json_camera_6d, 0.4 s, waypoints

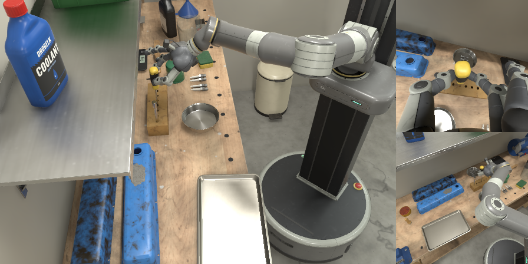R -153 -207 1403, -75 46 47, -16 -83 54, 22, tips 0 -25 175, 30 103 173, 0 21 178, -30 103 173. Camera 1107, -4 -68 -73
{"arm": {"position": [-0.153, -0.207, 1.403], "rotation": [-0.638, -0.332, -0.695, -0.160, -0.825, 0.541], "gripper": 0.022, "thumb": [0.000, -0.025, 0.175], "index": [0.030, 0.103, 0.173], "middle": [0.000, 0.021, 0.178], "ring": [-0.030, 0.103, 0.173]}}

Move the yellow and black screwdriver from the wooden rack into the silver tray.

{"arm": {"position": [-0.153, -0.228, 1.376], "rotation": [-0.638, -0.332, -0.695, -0.161, -0.825, 0.542], "gripper": 0.009, "thumb": [0.000, 0.004, 0.161], "index": [0.030, 0.095, 0.176], "middle": [0.000, -0.024, 0.152], "ring": [-0.030, 0.095, 0.176]}}
